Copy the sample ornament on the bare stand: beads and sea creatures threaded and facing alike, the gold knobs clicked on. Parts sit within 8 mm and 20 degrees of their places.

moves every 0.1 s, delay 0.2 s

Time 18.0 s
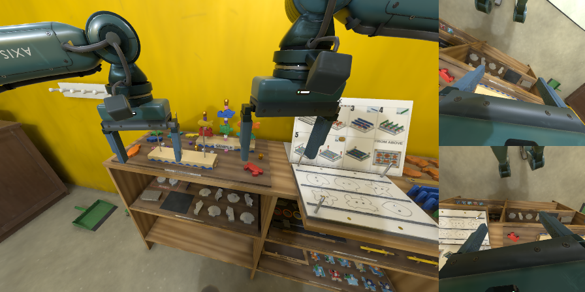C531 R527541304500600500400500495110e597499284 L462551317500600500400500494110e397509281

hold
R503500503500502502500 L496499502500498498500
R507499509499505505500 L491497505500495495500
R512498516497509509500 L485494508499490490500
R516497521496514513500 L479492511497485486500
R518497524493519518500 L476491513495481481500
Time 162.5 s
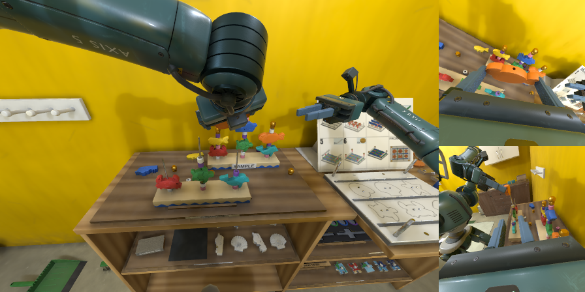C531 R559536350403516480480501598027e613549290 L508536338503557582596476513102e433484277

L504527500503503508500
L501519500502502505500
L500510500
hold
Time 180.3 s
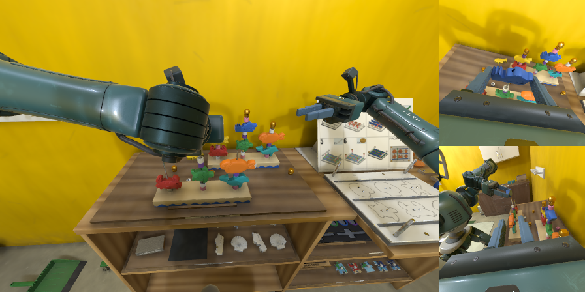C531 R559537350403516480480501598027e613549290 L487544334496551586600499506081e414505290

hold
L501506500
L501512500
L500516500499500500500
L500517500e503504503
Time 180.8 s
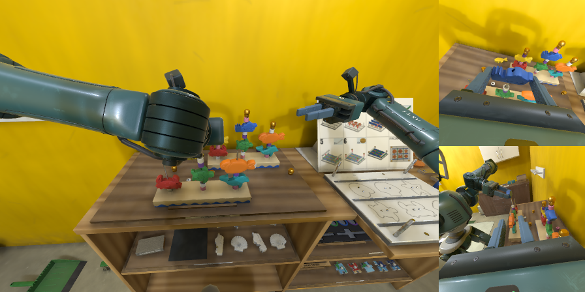C531 R559536350403516480480501598027e613549290 L487545334496551586600499506081e415506291

L500520500
L500521500500500501500
L500518500
L500512500500500500514
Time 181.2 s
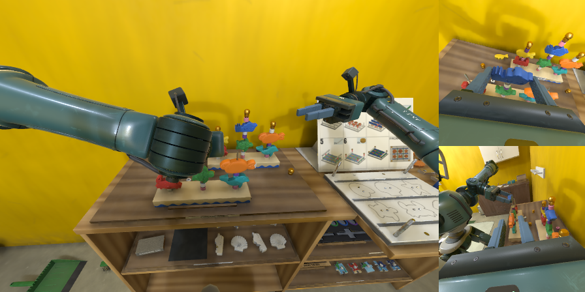C531 R559536350403516480480501598027e613549290 L487553334496551586600499506081e416508292

hold
L500501499
hold
L500500500
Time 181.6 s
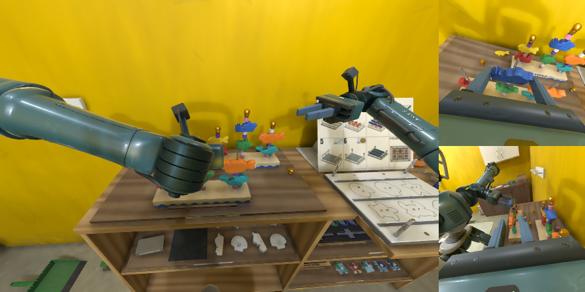C531 R559536350403516480480501598027e613549290 L487558334495551586600499506081e417511294

hold
hold
hold
L501495492
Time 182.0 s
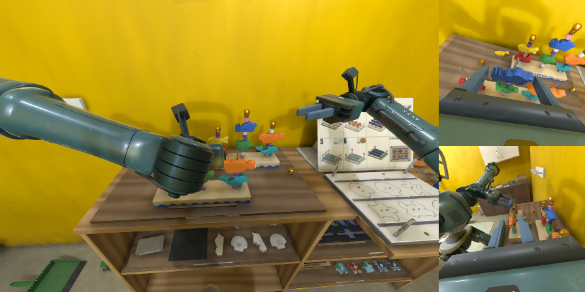C531 R559536350403516480480501598027e613549290 L487558334495551586600499506095e417511294

L501490484500500500497
L501483479
L501477478500500500497
L501466477e501478486
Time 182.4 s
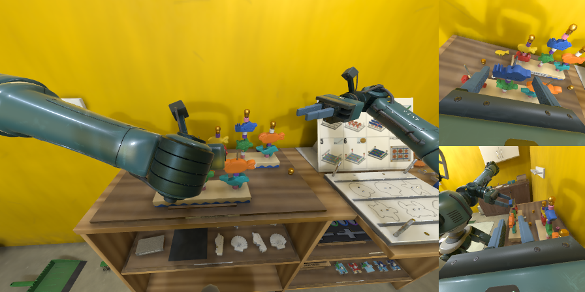C531 R559536350403516480480501598027e613549290 L487555330495551586600499506092e417510294

L500458480499500501497
L495458492493501501500
L489466506486504501497
L485482520477507501500
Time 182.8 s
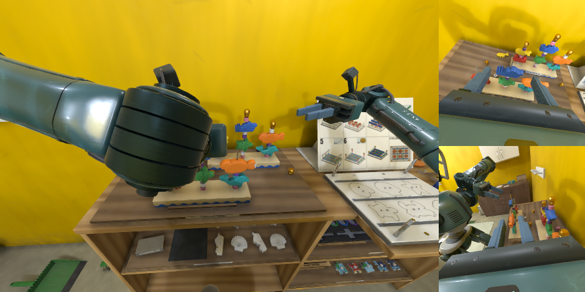C531 R559536350403516480480501598027e613549290 L488540321495552585600500505086e417502288

L483496527470510501497
L484503530467512500500
L484504529467513499497
L485505527468513499500
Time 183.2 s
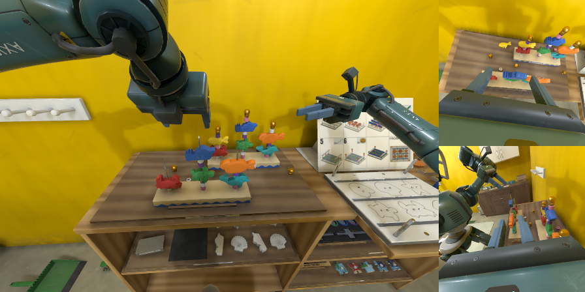C531 R559536350403516480480501598027e613549290 L481534330503579561600501494080e407505286

L485506527468513498497
L485511527469513497500
L485520526472512497497e526509516
L487533523483507498500e514511511
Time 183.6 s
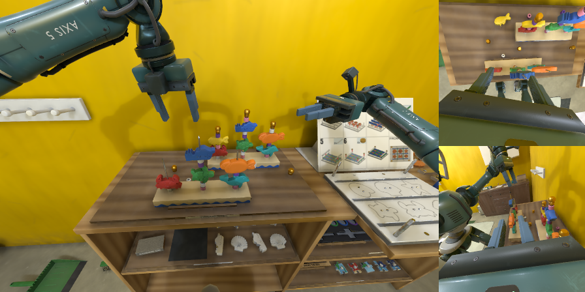C531 R559536350403516480480501598027e613549290 L475536341513598516597491477074e410512291

L490544518495502499497e498518507
L494553510
L497556504501500500497
L500556501
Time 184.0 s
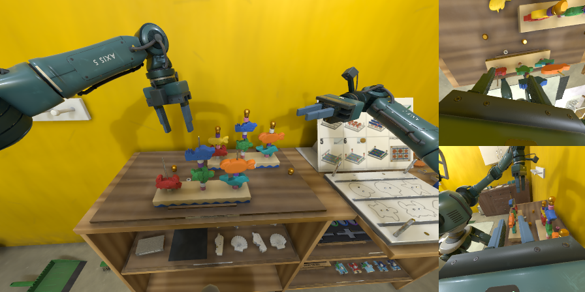C531 R559536350403516480480501598027e613549290 L470552349517598494594482472068e415518297

L500555501501499500497
L500551500
L500544500500500500497
L500533500
